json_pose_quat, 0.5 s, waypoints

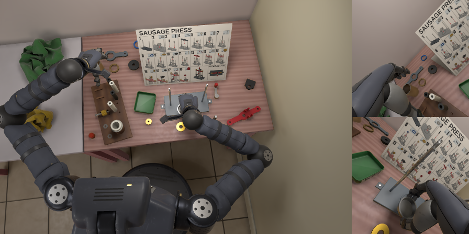R 474 -116 836, 0 0 -100, 97 24 0, 46, tips 15 16 124, 24 77 125, 6 77 125, -10 43 56, -22 42 51. L 534 221 995, 0 0 -100, -100 0 0, 96, tips 15 12 123, 21 -106 124, 4 -106 125, -13 -107 122, -28 -104 102. Base. Camera 150 -136 1869, 26 4 -96, 15 -99 0
{"right": {"position": [0.474, -0.116, 0.836], "rotation": [0.003, -0.615, -0.789, 0.000], "gripper": 0.046, "thumb": [0.015, 0.016, 0.124], "index": [0.024, 0.077, 0.125], "middle": [0.006, 0.077, 0.125], "ring": [-0.010, 0.043, 0.056], "little": [-0.022, 0.042, 0.051]}, "left": {"position": [0.534, 0.221, 0.995], "rotation": [0.000, 0.707, -0.707, 0.000], "gripper": 0.096, "thumb": [0.015, 0.012, 0.123], "index": [0.021, -0.106, 0.124], "middle": [0.004, -0.106, 0.125], "ring": [-0.013, -0.107, 0.122], "little": [-0.028, -0.104, 0.102]}, "base": [0.000, 0.000, 0.000]}

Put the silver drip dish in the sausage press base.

{"right": {"position": [0.523, -0.124, 0.819], "rotation": [-0.001, -0.732, -0.682, -0.001], "gripper": 0.031, "thumb": [0.016, 0.034, 0.121], "index": [0.023, 0.069, 0.124], "middle": [0.006, 0.067, 0.123]}}
